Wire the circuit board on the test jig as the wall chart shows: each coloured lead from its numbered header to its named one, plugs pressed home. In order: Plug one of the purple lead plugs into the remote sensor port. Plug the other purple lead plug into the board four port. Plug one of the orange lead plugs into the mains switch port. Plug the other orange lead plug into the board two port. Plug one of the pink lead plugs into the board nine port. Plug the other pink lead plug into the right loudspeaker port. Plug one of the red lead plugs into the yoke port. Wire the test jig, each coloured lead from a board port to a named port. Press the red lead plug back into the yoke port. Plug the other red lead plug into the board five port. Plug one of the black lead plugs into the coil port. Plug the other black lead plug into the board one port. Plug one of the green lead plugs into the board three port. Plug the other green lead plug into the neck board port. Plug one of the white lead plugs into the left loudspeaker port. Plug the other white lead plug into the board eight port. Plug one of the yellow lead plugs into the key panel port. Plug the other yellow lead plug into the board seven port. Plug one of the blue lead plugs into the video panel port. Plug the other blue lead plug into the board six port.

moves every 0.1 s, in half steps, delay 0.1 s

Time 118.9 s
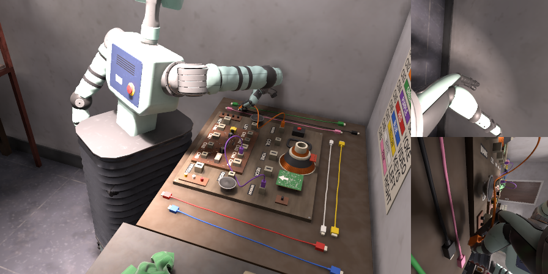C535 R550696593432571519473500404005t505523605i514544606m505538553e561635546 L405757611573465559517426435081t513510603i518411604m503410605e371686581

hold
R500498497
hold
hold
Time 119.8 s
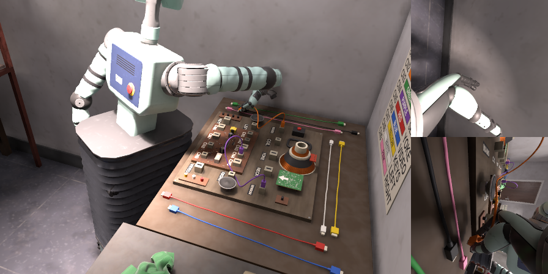C535 R549699593432571519473500404005t506523606i514544606m505537554e561637546 L405757611573465559517426435081t513510603i518411604m503410605e371686581

R503510497
R501508499
R499506499t507517496
R499506499t507518496i502486495
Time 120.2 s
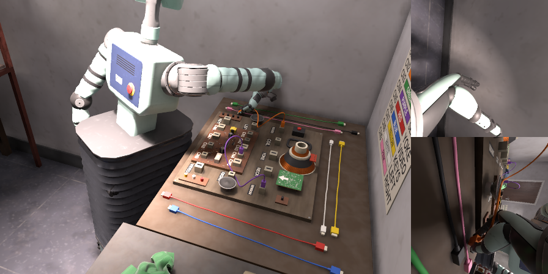C535 R550701592432571519473500404005t506523606i514544606m505537554e560638547 L405757611573465559517426435081t513510603i518411604m503410605e371686581

Rt508519495i503485494m500501499
Rt508521495i503484493
Rt509522494i503483492
Rt509523494i504482492
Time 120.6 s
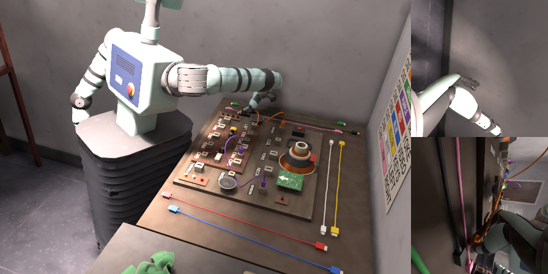C535 R550701592432571519473500404005t505523605i514543606m505538553e560638547 L405757611573465559517426435081t513510603i518411604m503410605e371686581

Rt507518496i503486494
Rt503506499i501495498
Rt500499500i500501500
Rt501498500i500501500
